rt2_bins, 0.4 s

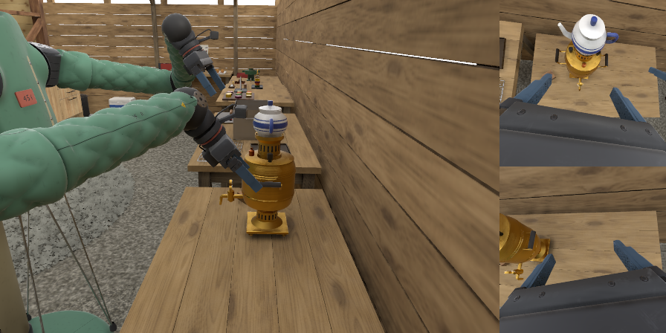R 723 -303 326, 64 7 -76, 11 -99 0, 110. L 665 63 471, 55 -16 -82, -29 -96 0, 110. Base. Camera 626 -1047 628, 12 93 -35, 99 -13 1

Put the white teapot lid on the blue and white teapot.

1 128 128 128 128 128 128 0 128 128 128 128 128 128 0 128 128 128
